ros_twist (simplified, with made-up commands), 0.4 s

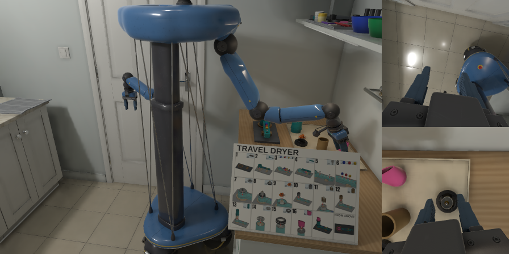R 278 -777 899, 30 -33 -90, -74 -67 0, 43. L 80 564 849, 0 0 -100, 50 -87 0, 56. Base. Camera -1067 -945 1547, 70 58 -42, 64 -77 0

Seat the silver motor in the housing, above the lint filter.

right_twist: {linear: {x: 0.002, y: -0.003, z: -0.071}, angular: {x: 0.00, y: 0.00, z: 0.00}}
right_gripper: {position: 0.043}
left_twist: {linear: {x: 0.000, y: 0.000, z: 0.000}, angular: {x: 0.00, y: 0.00, z: 0.00}}
left_gripper: {position: 0.056}
cmd_vel: {linear: {x: 0.000, y: 0.000}, angular: {z: 0.000}}
